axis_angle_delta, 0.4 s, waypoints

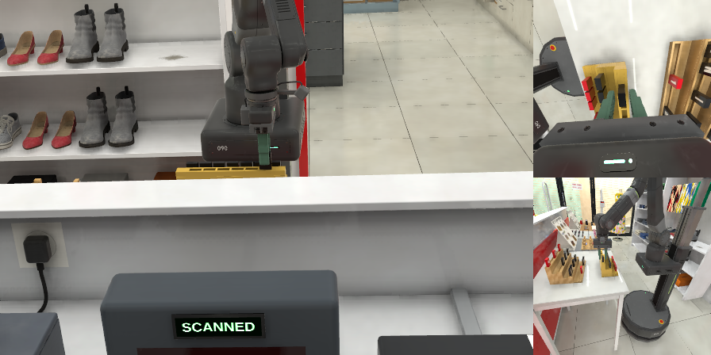R 483 75 131, 0 0 -100, 100 1 0, 26. Base. Camera 2020 253 751, -91 -10 -40, -9 99 -5

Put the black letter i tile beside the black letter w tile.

position: 0.1 0.0 2.2; rotation: -0.96 -0.26 -0.11 0.2
base: 0.0 0.0 0.0
